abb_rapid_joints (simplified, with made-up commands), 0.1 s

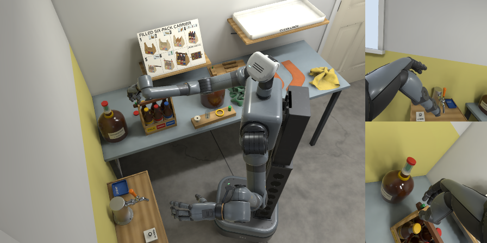R joints 59 13 -28 62 7 -88 59, 754 -127 296, 1 1 -100, 88 -47 0, 26, tips 17 25 123, 25 68 125, 6 68 125, -13 40 66. L joints -11 19 79 141 82 -87 32, 313 513 457, 70 -46 -55, -69 -64 -34, 96, tips 17 13 122, 29 -106 123, 6 -107 125, -18 -107 121. Torso joints 757. Base. Camera 160 993 1565, 17 -61 -77, -98 -20 -6
T_ROB_R: MoveAbsJ [59.2,12.9,-27.7,61.6,7.1,-88.2,59.2], v10, fine, tool0;
T_ROB_R: g_MoveTo 26.3;
T_ROB_R: Set_thumb [16.9,25.2,123.2];
T_ROB_R: Set_index [25.4,68.0,124.6];
T_ROB_R: Set_middle [5.6,68.0,124.8];
T_ROB_R: Set_ring [-13.1,40.1,66.5];
T_ROB_L: MoveAbsJ [-10.8,18.9,79.1,141.1,82.4,-87.1,31.7], v10, fine, tool0;
T_ROB_L: g_MoveTo 96.0;
T_ROB_L: Set_thumb [16.8,12.7,122.0];
T_ROB_L: Set_index [29.1,-106.0,123.5];
T_ROB_L: Set_middle [5.6,-106.9,124.6];
T_ROB_L: Set_ring [-18.0,-107.0,121.0];
Set_torso [757.2];
Set_base [0.0,0.0,0.0];

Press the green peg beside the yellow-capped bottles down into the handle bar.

T_ROB_R: MoveAbsJ [60.8,11.8,-28.5,57.1,7.3,-85.6,59.8], v200, fine, tool0;
T_ROB_R: g_MoveTo 26.2;
T_ROB_R: Set_thumb [16.9,25.1,123.1];
T_ROB_R: Set_index [25.1,68.5,124.6];
T_ROB_R: Set_middle [5.6,67.9,124.8];
T_ROB_R: Set_ring [-13.3,40.2,65.9];
T_ROB_L: MoveAbsJ [-10.8,18.9,79.1,141.0,82.4,-87.1,31.7], v10, fine, tool0;
